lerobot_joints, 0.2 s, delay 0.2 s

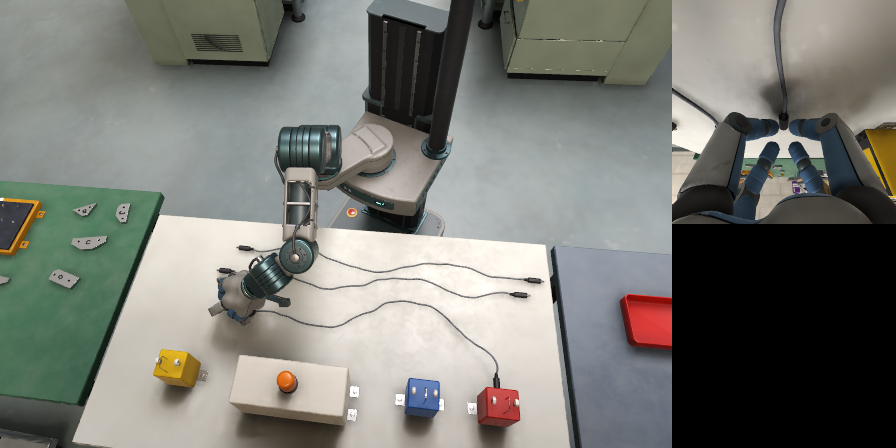R joints 26 -52 35 93 52 41 10, 659 -87 37, 23 -55 -80, 87 -25 42, 26, tips 0 -23 157, 22 0 158, 0 22 158, -22 0 158. Torso joints 533. Base. Camera 849 421 1100, -42 -31 -85, -50 86 -7
{"j1.pos": 25.5, "j2.pos": -51.8, "j3.pos": 34.8, "j4.pos": 93.4, "j5.pos": 51.5, "j6.pos": 40.8, "j7.pos": 9.8, "grip.pos": 16, "thumb_x.pos": 0.0, "thumb_y.pos": -22.6, "thumb_z.pos": 157.1, "index_x.pos": 22.5, "index_y.pos": 0.0, "index_z.pos": 157.8, "middle_x.pos": 0.0, "middle_y.pos": 22.3, "middle_z.pos": 157.6, "ring_x.pos": -22.1, "ring_y.pos": 0.0, "ring_z.pos": 157.6, "t1.pos": 532.6, "forward.pos": 0.0, "left.pos": 0.0, "turn_left.pos": 0.0}

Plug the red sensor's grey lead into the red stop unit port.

{"j1.pos": 28.1, "j2.pos": -54.8, "j3.pos": 37.3, "j4.pos": 92.5, "j5.pos": 50.4, "j6.pos": 40.0, "j7.pos": 11.7, "grip.pos": 16, "thumb_x.pos": 0.0, "thumb_y.pos": -22.7, "thumb_z.pos": 157.1, "index_x.pos": 22.3, "index_y.pos": 0.0, "index_z.pos": 157.8, "middle_x.pos": 0.0, "middle_y.pos": 22.2, "middle_z.pos": 157.7, "ring_x.pos": -22.2, "ring_y.pos": 0.0, "ring_z.pos": 157.5, "t1.pos": 532.2, "forward.pos": -0.1, "left.pos": 0.0, "turn_left.pos": 0.0}
